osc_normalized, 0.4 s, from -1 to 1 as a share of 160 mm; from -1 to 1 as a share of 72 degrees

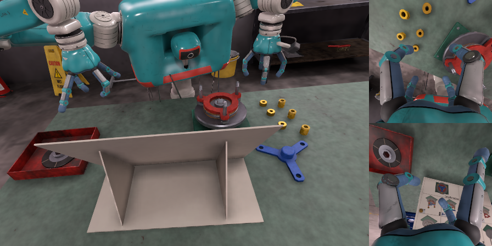R 326 -340 224, 0 0 -100, 75 66 0, 53, tips 0 -33 113, 92 0 112, 0 33 114, -96 0 108. L 356 178 168, 0 0 -100, 84 -54 0, 89, tips 0 54 123, 50 0 123, 0 -49 123, -48 0 123. Base. Camera 854 -246 490, -74 21 -64, 34 94 -9

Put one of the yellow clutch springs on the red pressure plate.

[0.000, 0.000, 0.000, 0.000, 0.000, 0.000, 0.16, 0.000, 0.000, 0.000, 0.000, 0.000, 0.000, 0.000, 0.000, 0.000, 0.000, 0.000, 0.000, 0.038, 0.501, -0.377, 0.000, 0.000, 0.000, 0.05, 0.000, -0.073, 0.000, -0.088, 0.000, 0.000, 0.000, 0.087, 0.000, 0.093, 0.000, 0.000, 0.000, 0.000, 0.000]
